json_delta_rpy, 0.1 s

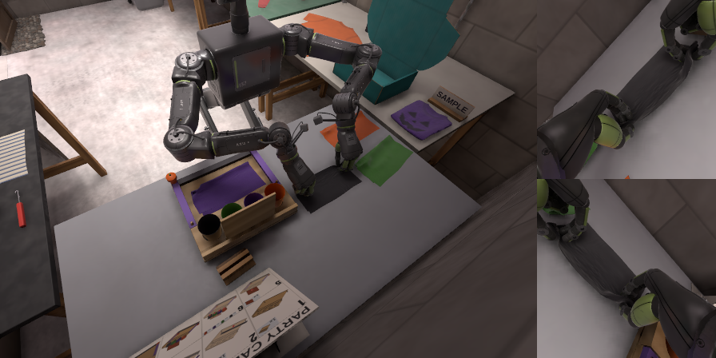R 564 -79 15, -2 -1 -100, 97 26 -2, 4, tips 16 41 121, 23 60 124, 6 61 123, -9 40 61, -21 40 55. L 556 105 14, -2 0 -100, -98 22 2, 8, tips 16 -40 121, 23 -63 124, 6 -63 123, -10 -40 60, -21 -40 55. Base. Camera 874 -416 725, -47 30 -83, 53 85 1

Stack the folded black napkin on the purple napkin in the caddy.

{"right": {"position": {"x": -0.8, "y": 0.0, "z": -0.1}, "grip": 0.00, "thumb": {"thumb_x": 0.0, "thumb_y": 1.2, "thumb_z": 0.1}, "index": {"index_x": -0.1, "index_y": -1.4, "index_z": 0.1}, "middle": {"middle_x": 0.0, "middle_y": -1.1, "middle_z": 0.0}, "ring": {"ring_x": 0.0, "ring_y": 0.5, "ring_z": -1.6}}, "left": {"position": {"x": -0.3, "y": 0.6, "z": 0.0}, "grip": 0.02, "index": {"index_x": 0.1, "index_y": 1.7, "index_z": 0.0}, "middle": {"middle_x": 0.0, "middle_y": 1.4, "middle_z": 0.0}, "ring": {"ring_x": 0.0, "ring_y": -0.5, "ring_z": -1.2}, "little": {"little_x": -0.2, "little_y": -0.9, "little_z": -1.3}}}
